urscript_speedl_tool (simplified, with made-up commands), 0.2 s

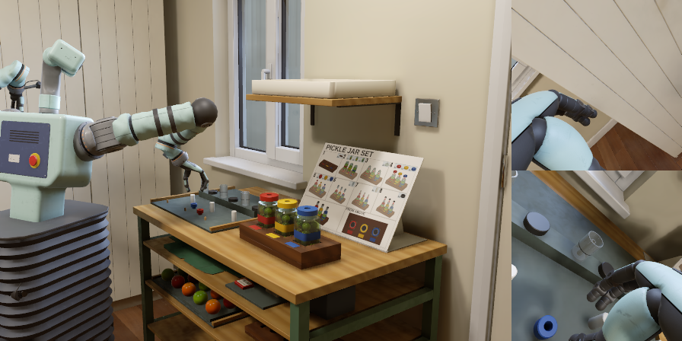R -230 437 1886, 1 100 -1, 97 -1 25, 37, tips 13 14 105, 20 64 105, 5 64 105. L -979 179 2129, 1 100 0, 61 -1 -79, 81, tips 13 10 103, 18 -89 104, 3 -90 105. Base. Camera 525, 0 19 98, 100 1 0

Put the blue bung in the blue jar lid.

right: speedl(in_tool([0.050, -0.018, 0.080, 0.00, 0.01, -0.21]), a=5)
right: rq_move(137)
right: set_thumb([0.000, 0.000, 0.000])
right: set_index([0.000, 0.000, 0.000])
right: set_middle([0.000, 0.000, 0.000])
left: speedl(in_tool([0.000, 0.000, 0.000, 0.00, 0.00, 0.00]), a=5)
left: rq_move(0)
left: set_thumb([0.000, 0.000, 0.000])
left: set_index([0.000, 0.000, 0.000])
left: set_middle([0.000, 0.000, 0.000])
set_base([0.000, 0.000, 0.00])
